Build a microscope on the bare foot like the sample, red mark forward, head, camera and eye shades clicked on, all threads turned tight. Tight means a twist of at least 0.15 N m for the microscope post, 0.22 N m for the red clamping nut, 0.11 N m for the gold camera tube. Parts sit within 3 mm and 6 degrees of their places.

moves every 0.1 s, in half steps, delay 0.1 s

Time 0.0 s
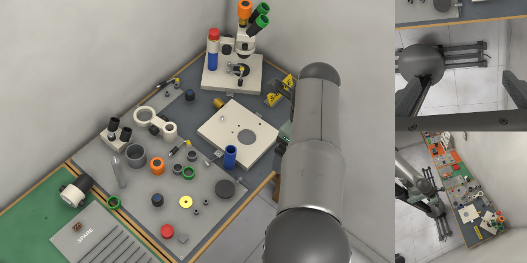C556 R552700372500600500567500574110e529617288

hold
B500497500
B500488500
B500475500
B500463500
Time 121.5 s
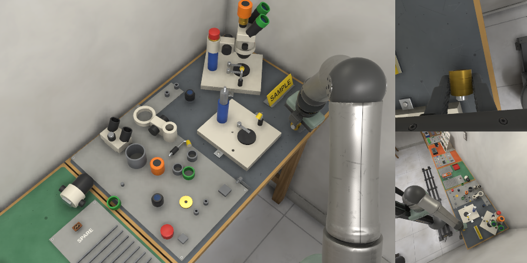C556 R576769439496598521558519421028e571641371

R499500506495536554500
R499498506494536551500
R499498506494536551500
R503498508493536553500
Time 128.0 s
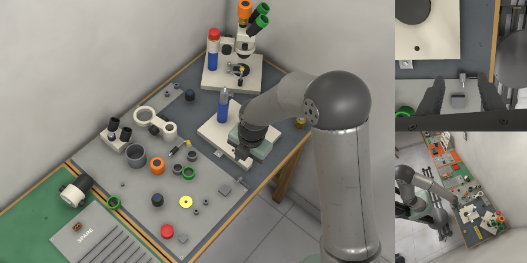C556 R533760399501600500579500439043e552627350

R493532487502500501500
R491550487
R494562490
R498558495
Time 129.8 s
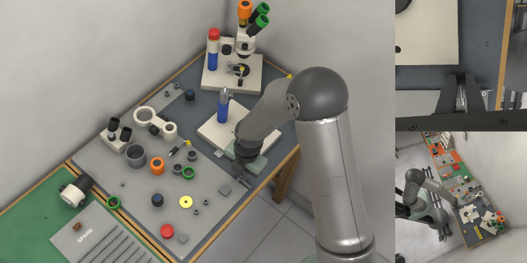C556 R532773397501600501579500438011e548634358

R443484529514520476500
R427490537518526469500e379536456
R422492539522528466500e379548459
R430494536520524470500e393554464
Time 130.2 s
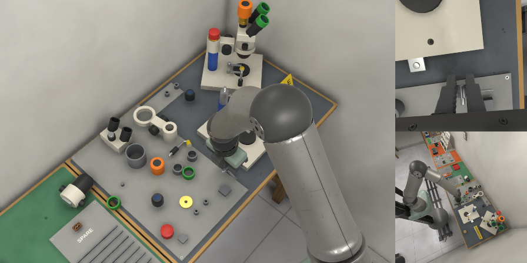C556 R520769403518598509569494428011e529637350

R450506524515516479500e422550476
R474520511508510488500
R493520505
R499510502
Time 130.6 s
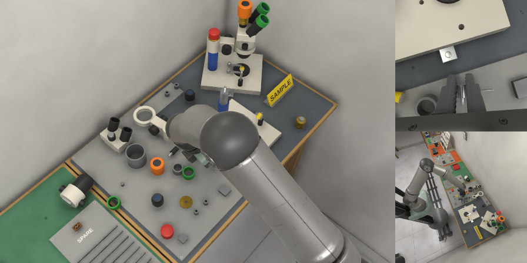C556 R509770408536592516557492418011e511647345

hold
hold
hold
R500504500501498498500
R500510500501496498500
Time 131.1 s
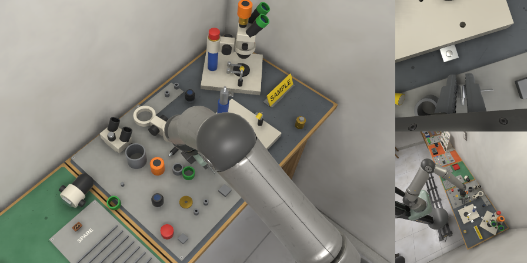C556 R509772409536592516557492418011e511648346

R500510500501496498500
R500508500
R500510500500498500500
R500510500
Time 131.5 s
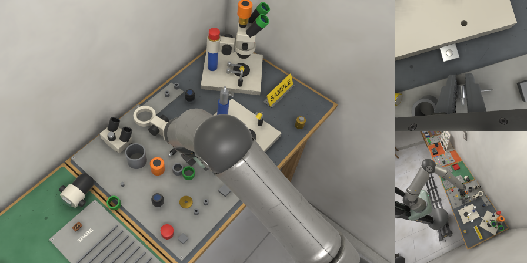C556 R509774408537591517558492419011e509650345

hold
hold
R500500500
hold
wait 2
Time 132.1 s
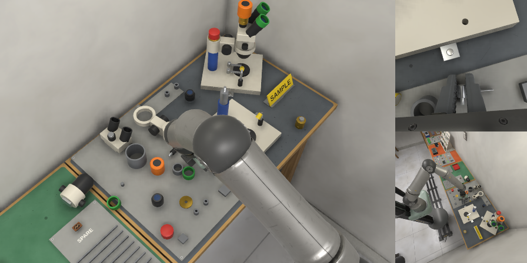C556 R509774409537591518559492420011e509650346

R500500500500500500515
hold
hold
hold
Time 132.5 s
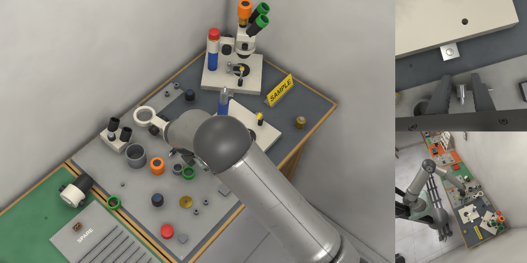C556 R509774409537591518559492420026e509650346

R500500500
R495486497
R488468494499500502500
R491462495490502515500
R501468503477502531500
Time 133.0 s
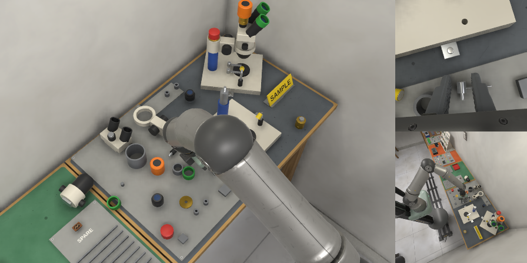C556 R508771408536592517559492420026e510648344

R513480509469502543500
R517492511467502548500
R520494514467502553500
R520492517467502553500
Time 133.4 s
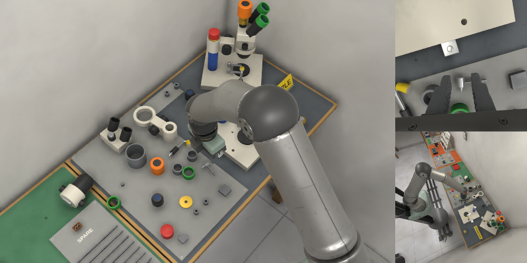C556 R509766409509600498560493420026e531640357

R520490517465504552500
R520492514465504552500
R521490515467502553500
R522486518467502553500
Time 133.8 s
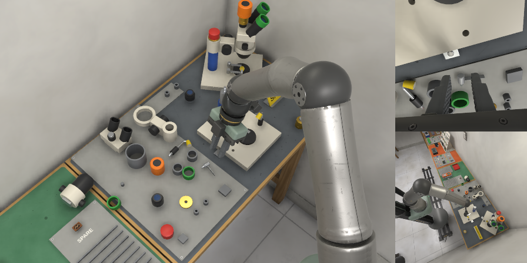C556 R514765412471592473560496420026e557644372

R520486517468502549500
R518488514472502542500e579564543
R505500503481502529500e552550531
R492512494489502517500
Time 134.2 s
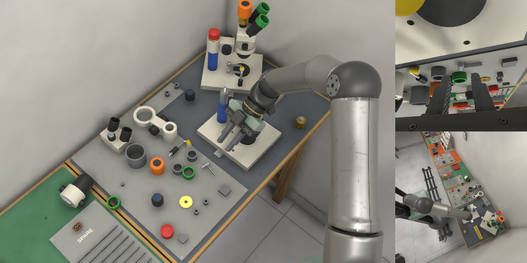C556 R518762415442568455560499420026e576657383

R488510492
hold
R500500500
hold
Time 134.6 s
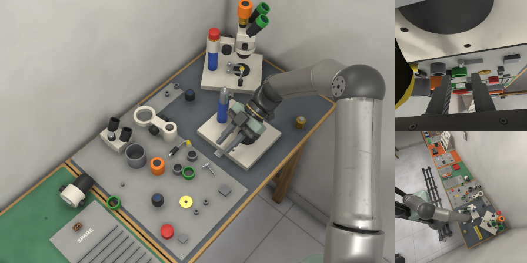C556 R517763415437561453560500420026e579661386

R498502499
R488512489
R472524479
R463534472
R459540470
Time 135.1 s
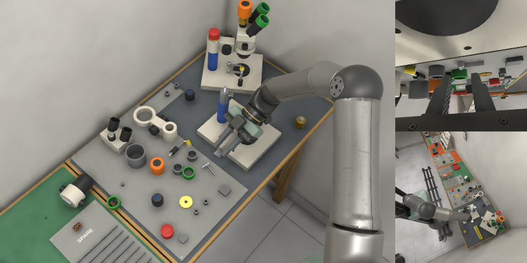C556 R514766412437561453560500420026e578662386

R466534474
R477522484
R488512492
hold
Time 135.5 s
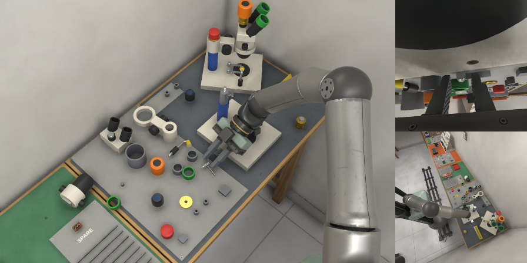C556 R507773407437561453560500420026e574665388

hold
R501500498500500500473
hold
hold
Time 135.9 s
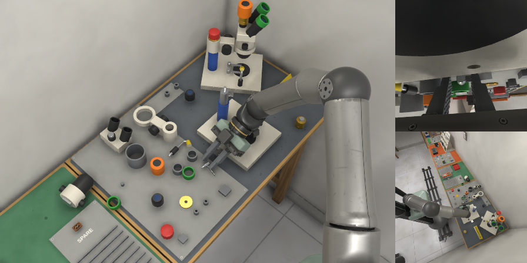C556 R506774407437562453560500420012e574666388

hold
R502496501
R501480503503500499500
R501464503504500496500
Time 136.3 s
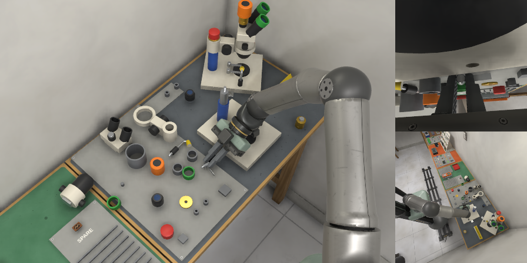C556 R506773407437562453560500420011e574666388

R505462507513498484500
R511470514523498473500
R515476519533496465500
R519480525539496459500
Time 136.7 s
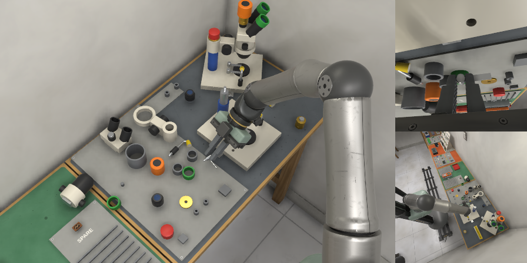C556 R508766409447576461561502420011e570654382

R522486531541496454500
R525490535541496454500
R527494539541496454500
R528496541541498454500
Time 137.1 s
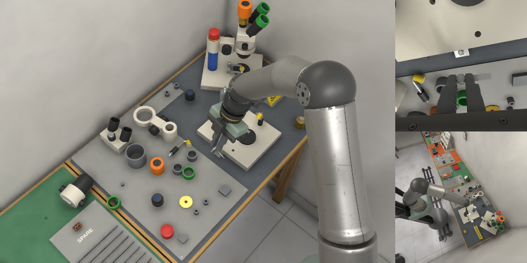C556 R513762416477596487564505423011e555641369

R529498544541498454500
R531500545541496454500
R531500545542496452500
R529498544542496452500
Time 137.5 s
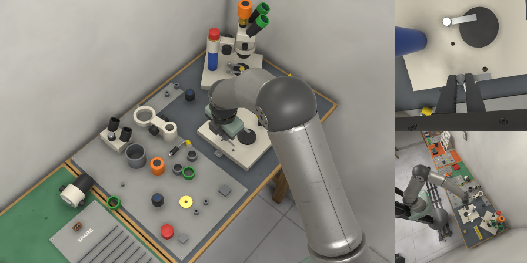C556 R520762425511598517568505426011e535638357

R527496540540496457500
R522496536535498462500
R517506524525498472500e422556465
R509520513514498485500
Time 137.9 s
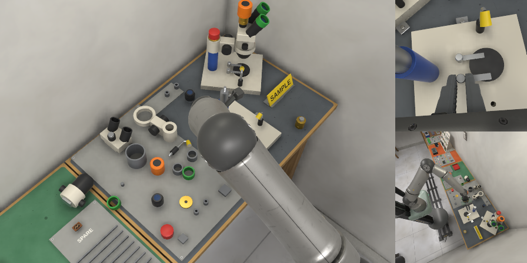C556 R525761433538583542571504429011e511648345

R506520505505500494500
hold
R500502500
hold
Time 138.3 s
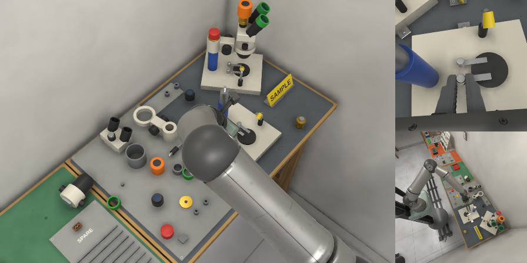C556 R526764434541579545571504430011e504654343

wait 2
R500502500499500497500
R501506498499498493500
R501508498498498490500
R501508498498498490500
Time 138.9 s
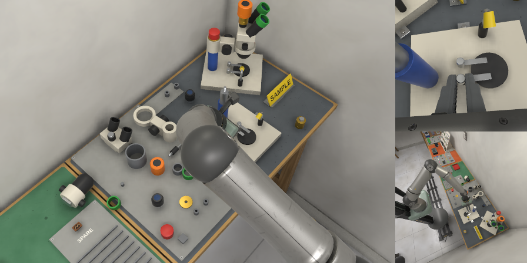C556 R526765434543578545571501430011e503655343

R501508498497498492500
R501508498
R500510500
R500510500
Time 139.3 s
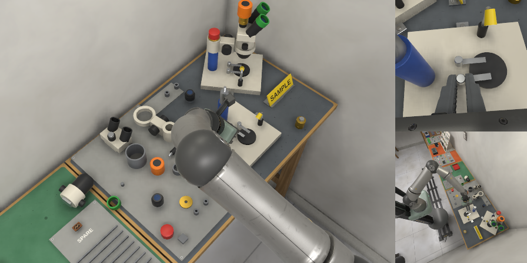C556 R526767434547576545572496431011e501658344

R500512500
R500510500
R500510500
R500510500
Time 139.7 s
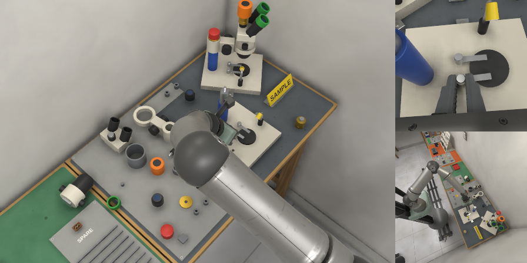C556 R526769434546577545572497431011e500660344

R500508500
hold
R500500500
hold
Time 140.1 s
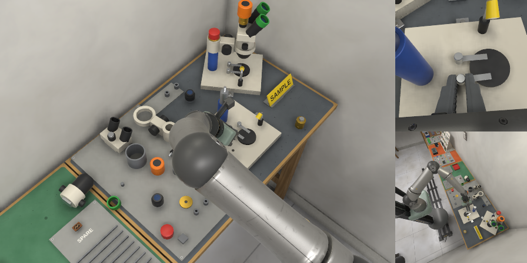C556 R526769434547576545572497431011e500661344

hold
hold
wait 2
R500500500500500500516
hold
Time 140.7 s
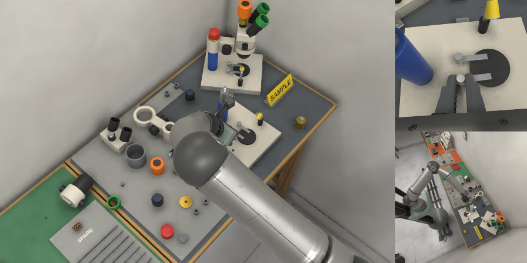C556 R526769434546577545572497431011e500660344

hold
hold
R491492495499500502500
R476478486496500504500
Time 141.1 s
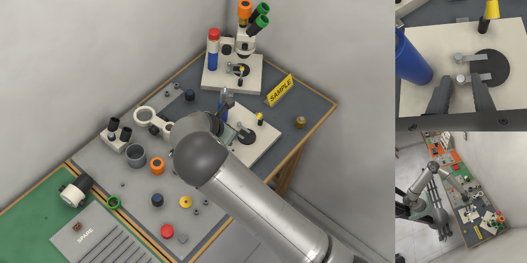C556 R526769434546577545572497431027e500660344

R451470477485498512500
R421472475470496528500
R399472473460494538500
R385468471454494542500
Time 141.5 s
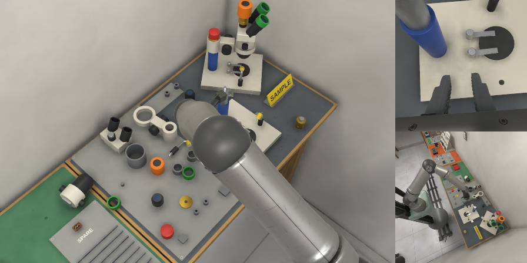C556 R512763429533588533574497433027e509651346

R383466470454492542500
R392468474457492541500
R417482478468494533500
R449506485478498520500
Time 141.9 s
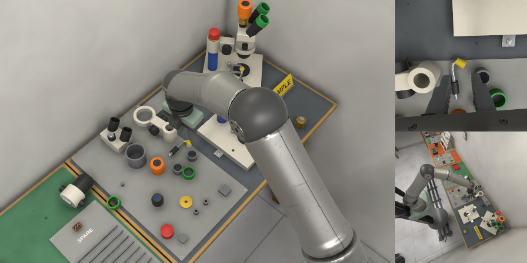C556 R489756423504600504578499438027e524645357

R475518492488498510500
hold
hold
hold
